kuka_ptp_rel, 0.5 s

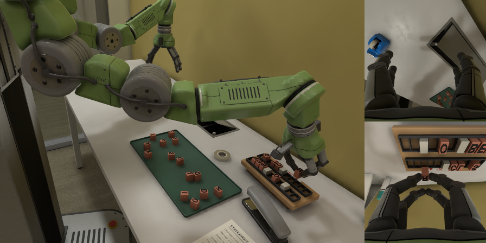R joints 12 11 50 37 39 -89 -92, 687 -267 96, 44 13 -89, -27 96 1, 10, tips 18 -12 146, 18 13 146, -18 7 144, -18 -7 144. L joints 34 -20 81 55 113 156 -132, 409 421 162, 0 0 -100, 86 -50 0, 126, tips 18 74 147, 18 -74 147, -18 -74 147, -18 74 147. Torso joints 684. Base. Camera 233 -716 504, 21 85 -48, 98 -21 6

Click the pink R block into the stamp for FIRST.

R: PTP_REL {A1 -0.25, A2 0.53, A3 -0.59, A4 -0.29, A5 -0.92, A6 0.78, A7 0.72}
R: GRIP(0.0)
L: PTP_REL {A1 -0.02, A2 0.07, A3 -0.05, A4 -0.03, A5 0.00, A6 -0.01, A7 0.03}
